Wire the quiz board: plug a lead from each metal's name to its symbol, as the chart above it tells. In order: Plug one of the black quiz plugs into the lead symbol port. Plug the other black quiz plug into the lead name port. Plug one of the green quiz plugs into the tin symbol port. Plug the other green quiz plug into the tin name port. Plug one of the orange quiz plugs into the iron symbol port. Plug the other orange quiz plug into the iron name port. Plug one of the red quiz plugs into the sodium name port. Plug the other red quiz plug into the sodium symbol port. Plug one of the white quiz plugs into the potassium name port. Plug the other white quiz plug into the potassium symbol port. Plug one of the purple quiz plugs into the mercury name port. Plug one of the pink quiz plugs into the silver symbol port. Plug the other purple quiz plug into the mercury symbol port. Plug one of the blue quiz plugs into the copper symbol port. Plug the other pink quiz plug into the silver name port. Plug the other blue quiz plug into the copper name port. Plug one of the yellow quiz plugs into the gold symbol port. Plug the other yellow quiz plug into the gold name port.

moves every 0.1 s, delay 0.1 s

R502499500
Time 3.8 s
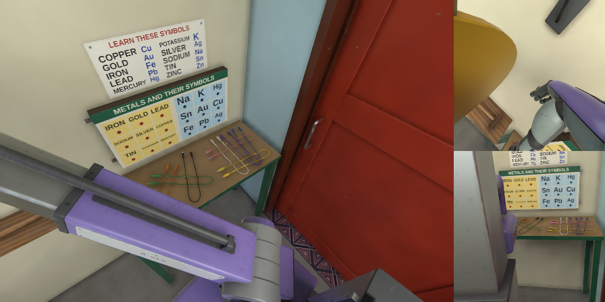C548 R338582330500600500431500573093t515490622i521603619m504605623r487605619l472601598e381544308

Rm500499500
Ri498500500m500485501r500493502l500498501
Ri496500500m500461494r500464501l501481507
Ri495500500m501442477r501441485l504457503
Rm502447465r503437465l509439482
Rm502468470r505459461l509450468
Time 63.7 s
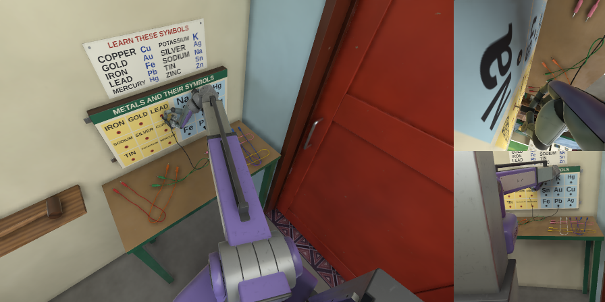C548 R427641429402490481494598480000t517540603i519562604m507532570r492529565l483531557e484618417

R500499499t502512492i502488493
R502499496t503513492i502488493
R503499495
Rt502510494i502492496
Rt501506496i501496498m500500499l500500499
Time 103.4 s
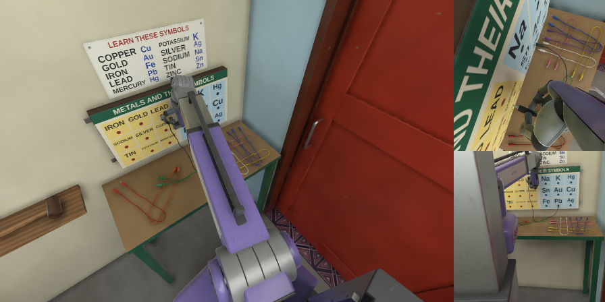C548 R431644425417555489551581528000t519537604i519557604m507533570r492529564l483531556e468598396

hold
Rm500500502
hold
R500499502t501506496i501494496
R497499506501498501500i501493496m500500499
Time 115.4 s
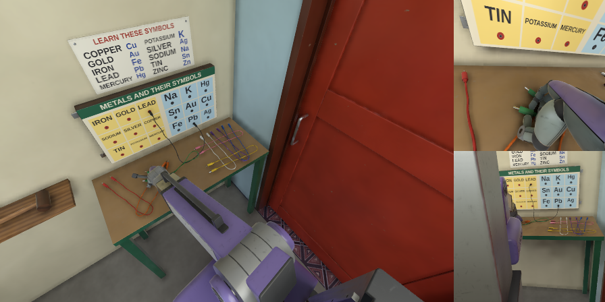C548 R401719395456589491495507600000t519532604i519559603m506536587r491532578l482532571e443664355

Rt499505500i500497500
Rt499502499i500499500r500499499
Rt499506497i501496498m500499497r500499496l501500498
Rt500509496i502492496m500498496l502499496
Rm500498496r500499496
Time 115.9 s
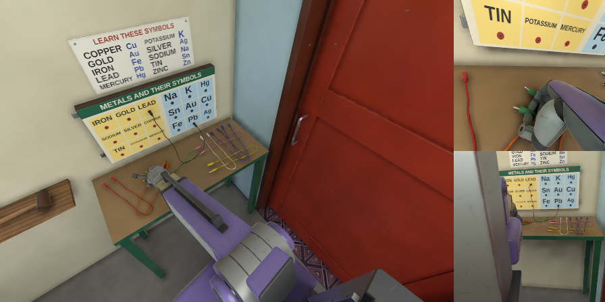C548 R401719395456589491495507600000t519535603i520557602m506536585r492531577l482532569e443664355

Rt499509496m500498496r500499496l502499496
Ri500492496m500498496r500499496l501499496
Rm500499496r500499496l501499496
Rm501499496r500499496l501499496
Rm501499496r500499496l501500496
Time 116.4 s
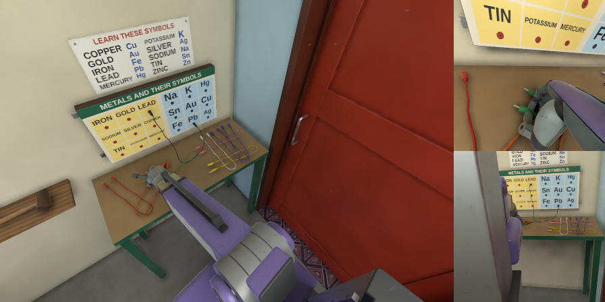C548 R401719395456589491495507600000t519536603i520557603m506533579r492530572l483530563e443664355

Rm500499496r500499496
R500502501m500499496r500499496
R500499501m500499496r500499496l500500498
R500495501
R500491501i501491495m500500497r500500496l500501499
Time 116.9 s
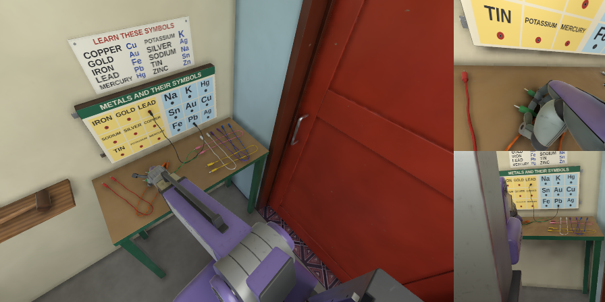C548 R401718395456589491495507600000t519536604i520557603m507531573r492528567l483530558e443664355

R501488500t500506496i501493496l500501499
R501486500t500503498i501495498m500501498
R502484500m500501500r500501498l501500501
R504481501499501500500l501500502
R510479501497505500500
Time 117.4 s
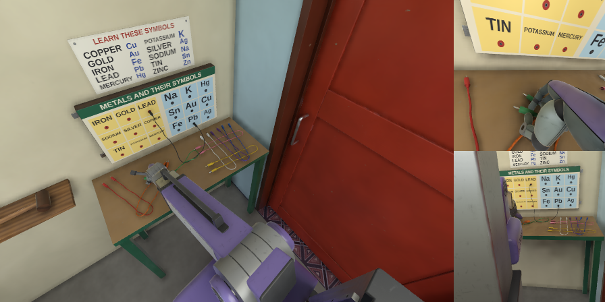C548 R398710392456589491495507600000t518536605i519558604m507532571r492529564l483531557e441656351

R514477503494509499500
R517479503492511499500
R517482504491511499500t500504497i501494497m500500501r499500499
R518484503491512500500t500505496i501493496m500501500
R519484504491512500500t500504497i501494497m500500499l500500501
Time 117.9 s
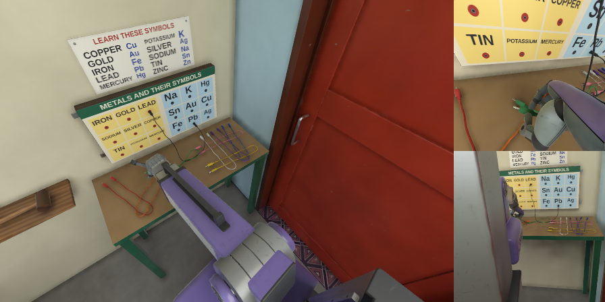C548 R405701393455589488510519598000t518536604i519558604m507532572r492529565l483531557e444646353

R520485504491512500500t500505497i501493496r500500498
R521485505491512500500t500506497l501500500
R522485506491512501500t500505497m500500499l501500500
R523485506491512502500t500506496
R524486507491511502500t501507495i502492495
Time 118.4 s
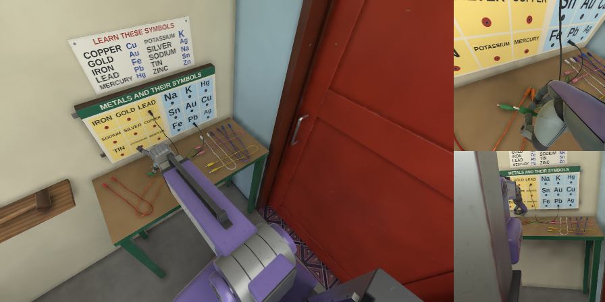C548 R415694395451586484529533590000t518536604i519557604m507533570r492529564l483531557e450638357

R525486507491511502500t500504497i501494497
R525486508491512502500i501495497
R525485509491512503500m500500501l501500501
R525486510491512503500
R525486511492512504500t500504498m500500502r499501499l501500502
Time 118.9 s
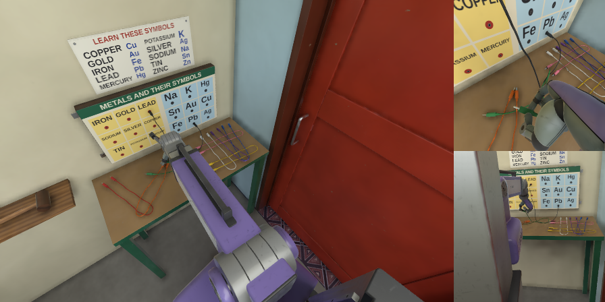C548 R426687398444581482543547577000t518536604i519558604m507533570r492529564l483531557e459631363

R524487511492512504500
R523487512492511504500
R522487513492511504500m500500501r500500499
R521487515492512505500
R519488516492512506500
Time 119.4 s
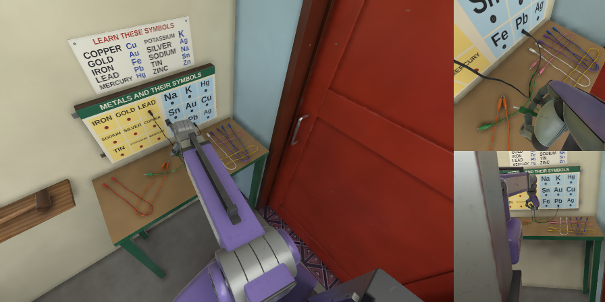C548 R437680404435574483553560560000t518536605i519558604m507532572r492529565l483531558e468626371

R518488517493512506500
R516489518493512506500
R513489519494512506500
R510489524494511506500
R508489528495510506500i501494497
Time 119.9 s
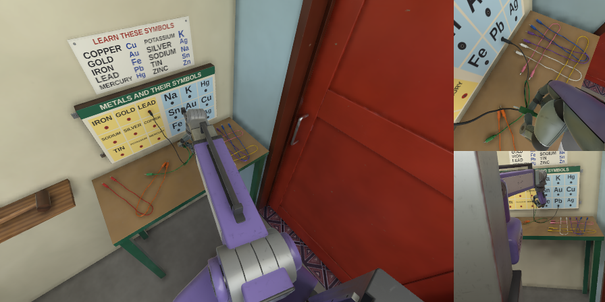C548 R444675413425565490556572541000t518536605i519558604m507532572r492529565l483531558e475622381

R504490532496507505500i501495497
R500491533498505503500t500505497i501494497m500500499
R494493535t500504497i501495497
R491494534t500505497i501494497
R487495534t500504497i501495497m500500499r499500498l501500500
